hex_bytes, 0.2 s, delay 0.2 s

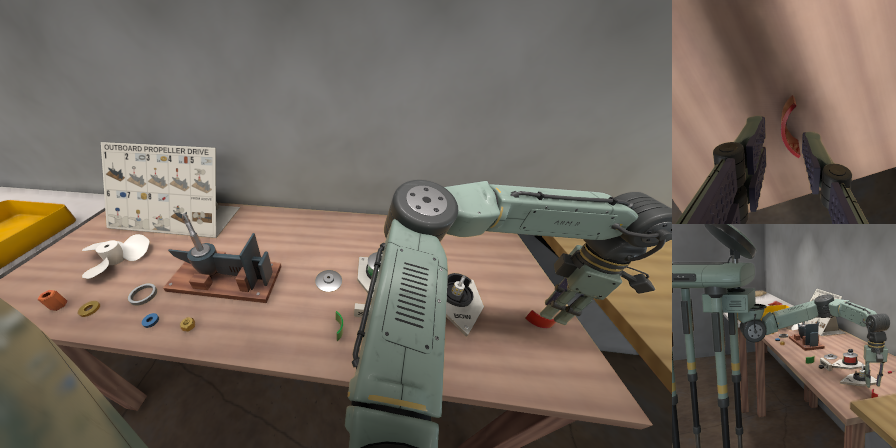R 491 483 316, 0 100 0, 48 0 87, 29. Base. Camera 560, 0 61 79, 100 0 0

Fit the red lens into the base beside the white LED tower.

7FF8028DE7FE8007F1C1E800800800
